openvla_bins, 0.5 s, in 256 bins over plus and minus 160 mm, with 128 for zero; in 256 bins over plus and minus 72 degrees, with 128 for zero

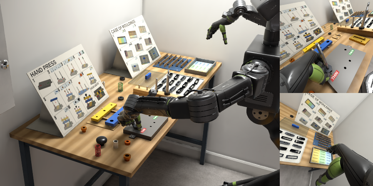R 426 -295 2013, -3 90 43, -69 -33 65, 96, tips 15 -12 123, 21 106 124, 4 106 125, -13 107 122, -28 104 102. L -15 141 1538, 29 73 61, 59 37 -72, 12, tips 15 -29 124, 15 -66 125, 7 -44 65, -10 -41 58, -21 -40 53. Base. Camera 828, 2 -90 -43

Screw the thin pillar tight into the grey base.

127 128 128 128 128 128 255 128 128 128 128 128 128 128 128 128 128 128 128 128 128 128 127 127 131 127 216 171 0 128 128 128 128 128 128 128 127 126 128 127 127 128 128 127 128 128 128
